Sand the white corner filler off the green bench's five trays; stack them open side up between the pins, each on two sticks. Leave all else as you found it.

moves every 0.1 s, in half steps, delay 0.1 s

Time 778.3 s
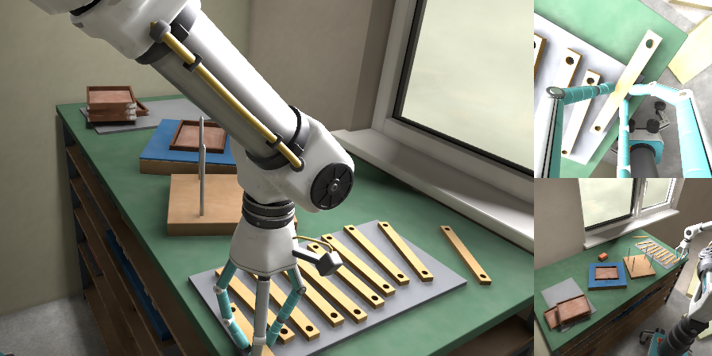C525 R506612362500600500415500447020t500480699i512509698m488509698e451480321

R498484502
R498470502i498495499m502495499
R498450500
R496440500
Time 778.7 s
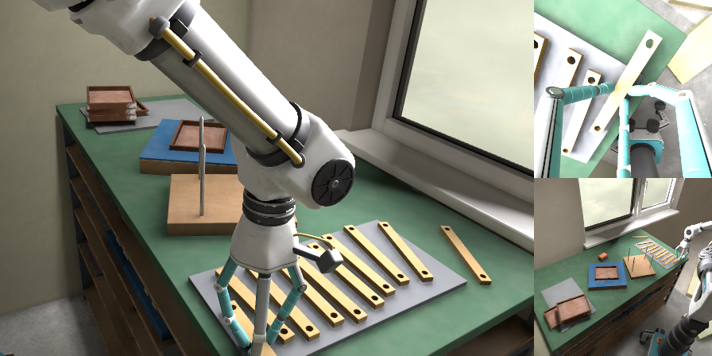C525 R506610362500600500415500447019t500480699i511509698m489509698e450479321

R496442500
R498452500
R498470500
hold
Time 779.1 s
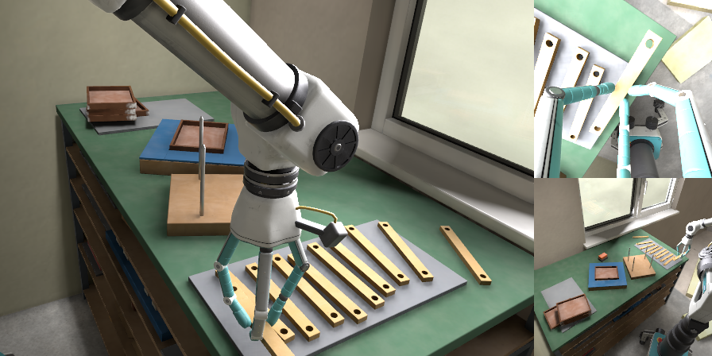C525 R506601362500600500415500447019t500480699i511509698m489509698e446475320

hold
Ri498494499m501494499
hold
hold
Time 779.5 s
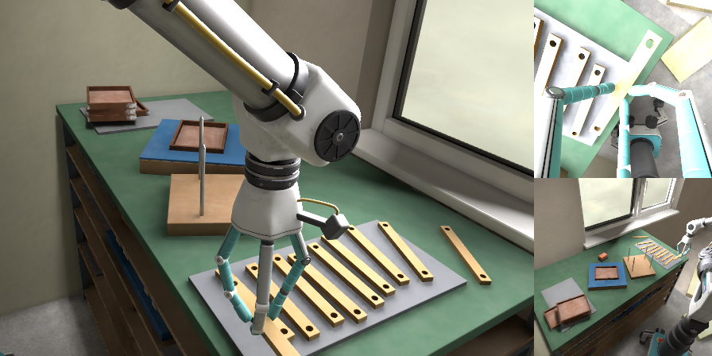C525 R506600362500600500415500447019t500480699i511509698m489509698e446474320

R498498502
R497498508500502500500e508516495
R494500519e509526491
R489500533i499494499e511536489
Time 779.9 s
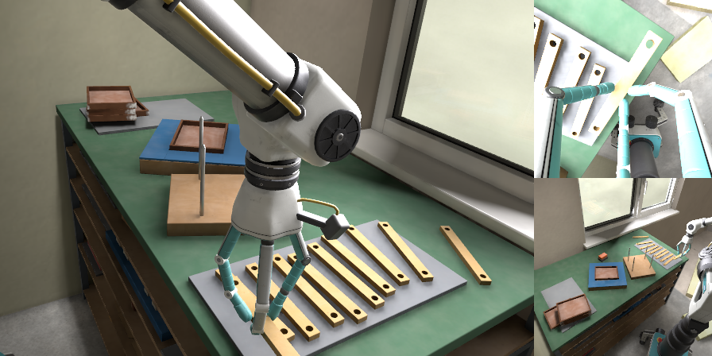C525 R506600362500600500415500447019t500480699i510509698m489508698e446475320

R486500547500502500500e513546487
R485496560500504500500e517556486
R486492568500506500500e521566486
R488486571e523574488
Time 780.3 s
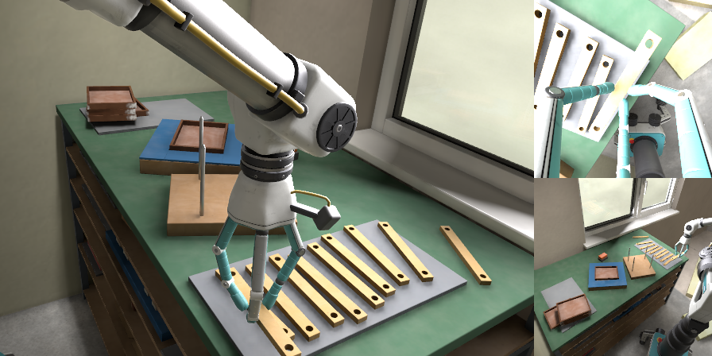C525 R504600369500600500414500448019t500480699i511508698m489508698e447480318

R491480573500504500500e528578494
R495474575498504500500e532584497
R497466575498506500500e534586501
R500458572500506500500e537586509
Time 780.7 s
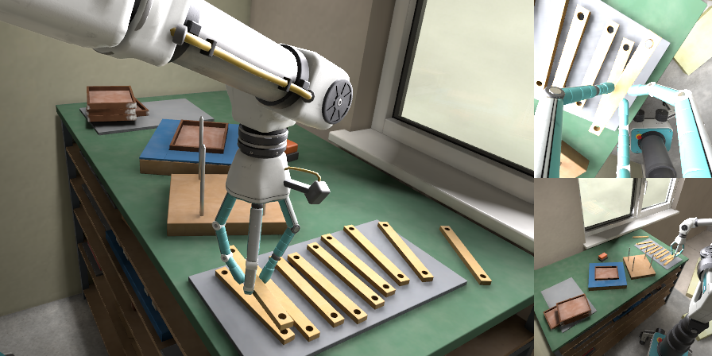C525 R503598381500600500413500451019t500480699i511508698m489508698e450492316

R504452568500506500500i500494499m500495499e537584513
R508444564500506500500e540576521
R509440559500508500500e540568524
R513436553500510500500i496496498m503496499e543558532
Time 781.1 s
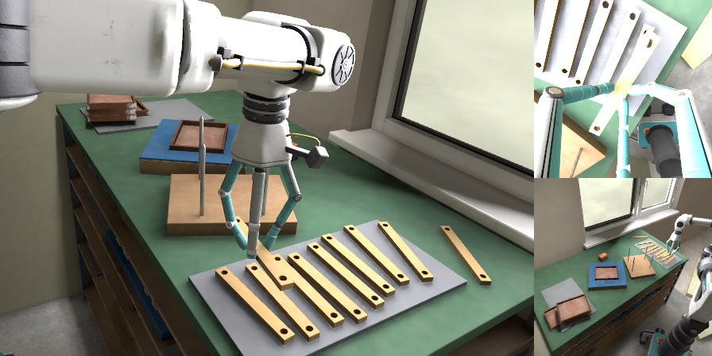C525 R503591392500600500411500454019t500479699i511508698m489508698e456506317

R512434545500510500500e539548533
R511436537498510500500e537538533
R511440531498508500500e533534529
R508444525500508500500e529526528
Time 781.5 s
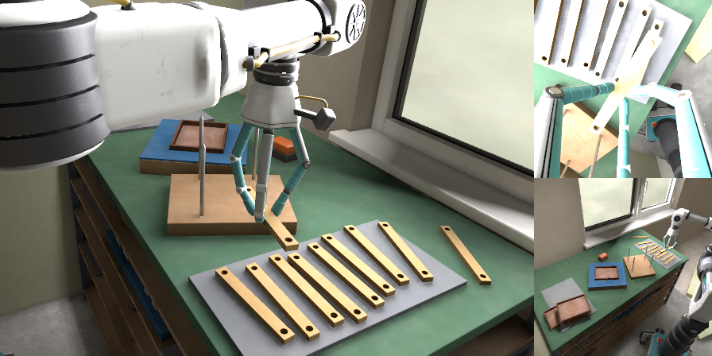C525 R506581400500600500409500459019t500480699i510509698m489508698e462515322

R506452518500508500500i498495499e522518522
R503464512e516510517
R501478506
hold
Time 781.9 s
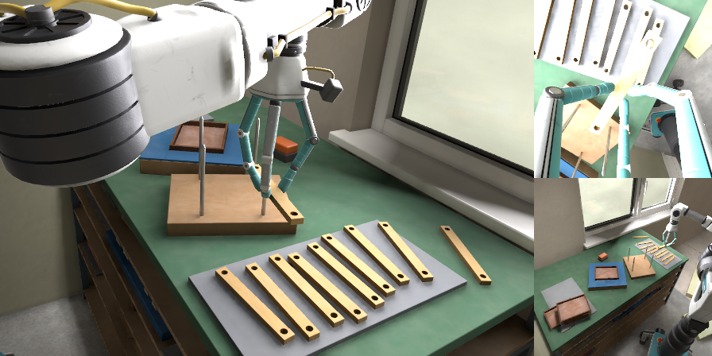C525 R508573404500600500407500463019t500480699i510509698m489508698e467518327

hold
hold
hold
hold
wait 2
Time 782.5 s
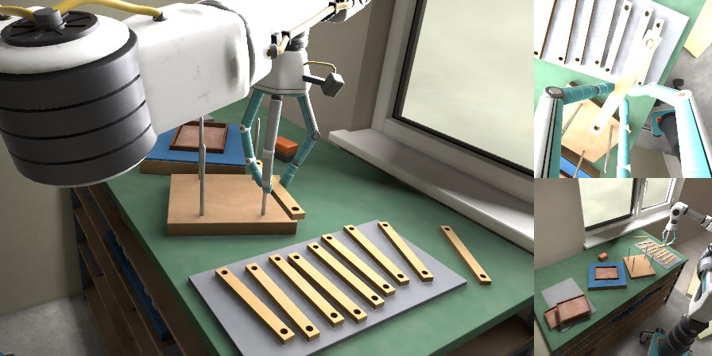C525 R508572404499600500407500463019t500480699i510509698m489508698e467518327

Ri499494499
hold
Ri497496499
hold
hold
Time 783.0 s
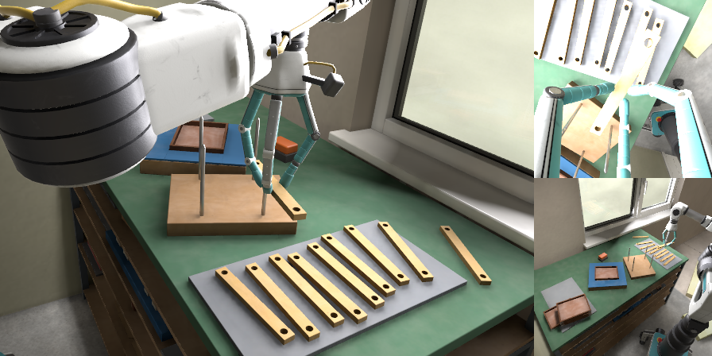C525 R508572404499600500407500463019t500480699i511508698m490509698e467518327

R497486512500502498500
R499476530500506498500
R500464562500508498500
R500460588500510500500
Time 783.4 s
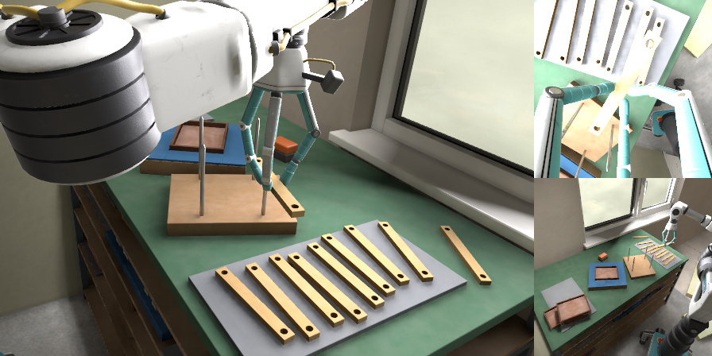C525 R508570406500600500407500464019t500480699i510509698m489509698e468518328

R502464610500512500500
R503472624500514500500
R502480632500514500500
R502488634500514500500
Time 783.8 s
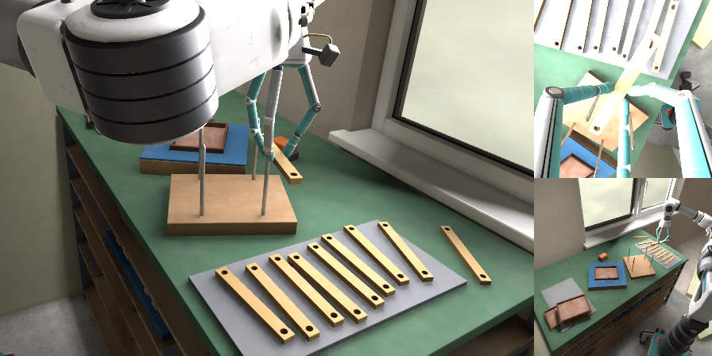C525 R509565422500600500404500470019t500480699i510509698m489509698e479514341

R502494636502514498500
R502496634502514498500
R501496626502514498500e538482607
R500496616502512500500e531480602
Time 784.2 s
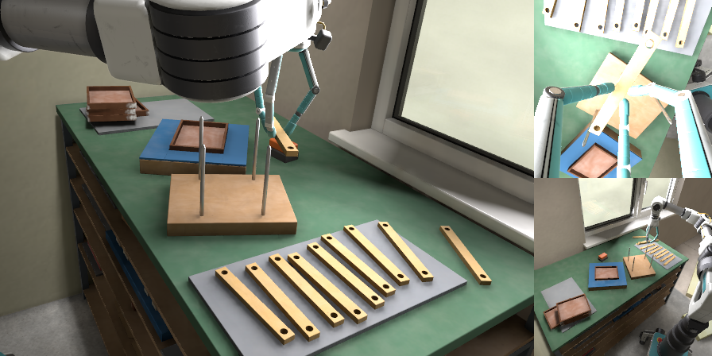C525 R510564444500600500402500478019t500480699i510509698m489509698e488511361

R500496594502510498500
R498498566500508498500
R497496538
R497496516
